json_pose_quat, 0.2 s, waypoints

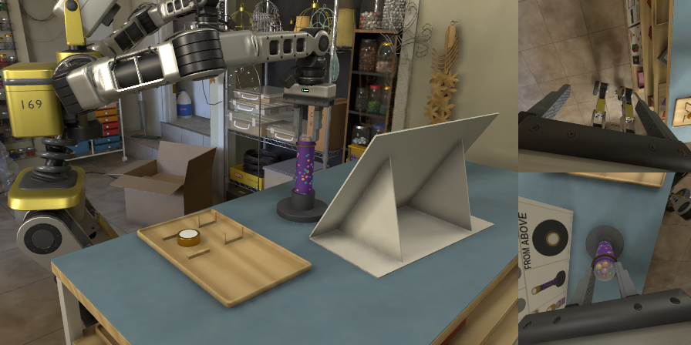R 540 -302 201, 0 0 -100, -68 74 0, 34. L 404 169 313, 0 0 -100, 0 -100 0, 110. Base. Camera 119 -1213 441, 30 90 -32, 95 -31 2
{"right": {"position": [0.540, -0.302, 0.201], "rotation": [0.002, 0.363, -0.932, -0.001], "gripper": 0.034}, "left": {"position": [0.404, 0.169, 0.313], "rotation": [0.001, 1.000, 0.001, 0.000], "gripper": 0.110}, "base": [0.000, 0.000, 0.000]}

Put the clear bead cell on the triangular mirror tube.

{"right": {"gripper": 0.062}}
